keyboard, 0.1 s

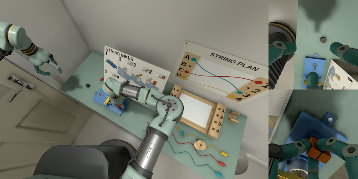R -150 733 245, -2 100 -1, -48 -2 -88, 13, tips 0 -13 145, 12 7 145, -15 9 145. L -501 535 388, 0 100 0, -14 0 99, 60, tips 0 38 146, 33 -19 146, -33 -19 147. Base. Camera 793, -7 91 42, 100 8 0

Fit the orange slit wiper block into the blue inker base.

R> a1 f1 x13 L> x1
